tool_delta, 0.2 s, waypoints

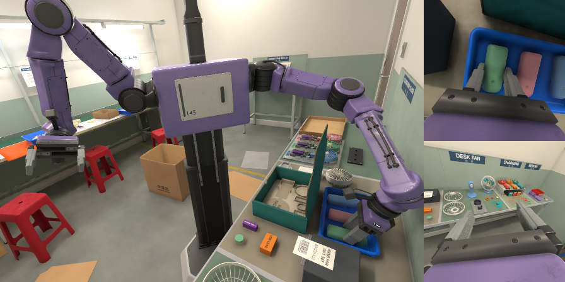R -424 233 446, 47 21 -85, -78 -34 -52, 94. L 363 552 445, -35 92 20, 50 0 87, 43. Base. Camera 574, -4 41 91, 99 11 0

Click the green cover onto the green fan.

R500500500 L506500487500500500490 B500500500
